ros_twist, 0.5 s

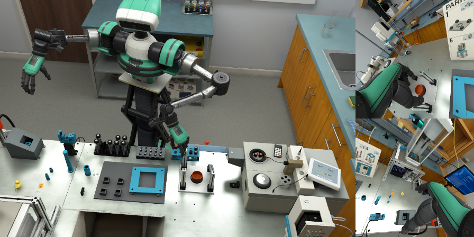R 573 -207 503, 0 0 -100, 100 0 0, 96, tips 15 -12 123, 21 106 124, 4 106 125, -13 107 122, -28 104 102. L 429 438 227, 3 5 -100, -44 -90 -6, 35, tips 15 -13 125, 15 -81 126, 7 -44 74, -10 -40 66, -22 -39 59. Base. Camera 1394 839 1468, -66 -28 -70, -43 90 4

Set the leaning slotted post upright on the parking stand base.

right_twist: {linear: {x: 0.000, y: 0.000, z: 0.000}, angular: {x: 0.00, y: 0.00, z: 0.00}}
right_gripper: {position: 0.096}
right_thumb: {thumb_x: 0.000, thumb_y: 0.000, thumb_z: 0.000}
right_index: {index_x: 0.000, index_y: 0.000, index_z: 0.000}
right_middle: {middle_x: 0.000, middle_y: 0.000, middle_z: 0.000}
right_ring: {ring_x: 0.000, ring_y: 0.000, ring_z: 0.000}
right_little: {little_x: 0.000, little_y: 0.000, little_z: 0.000}
left_twist: {linear: {x: -0.039, y: 0.144, z: 0.000}, angular: {x: -0.06, y: -0.01, z: 0.70}}
left_gripper: {position: 0.035}
left_thumb: {thumb_x: 0.000, thumb_y: 0.000, thumb_z: 0.000}
left_index: {index_x: 0.000, index_y: 0.000, index_z: 0.000}
left_middle: {middle_x: 0.000, middle_y: 0.000, middle_z: 0.000}
left_ring: {ring_x: 0.000, ring_y: 0.000, ring_z: 0.000}
left_little: {little_x: 0.000, little_y: 0.000, little_z: 0.000}
cmd_vel: {linear: {x: 0.000, y: 0.000}, angular: {z: 0.000}}
